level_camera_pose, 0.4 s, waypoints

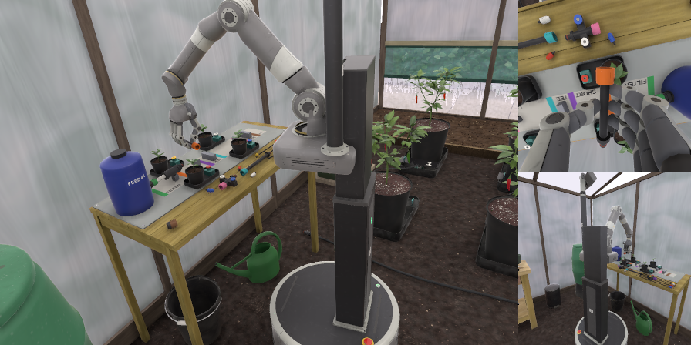R -377 606 1491, 0 100 -1, -77 0 -63, 10, tips 0 -18 175, 30 15 178, 0 16 178, -30 16 178. Base. Camera 794, -5 47 88, 99 11 0
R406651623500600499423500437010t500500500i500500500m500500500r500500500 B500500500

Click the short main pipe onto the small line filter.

R403654640500600500400500491000t500521491i500488495m500490496r500488495
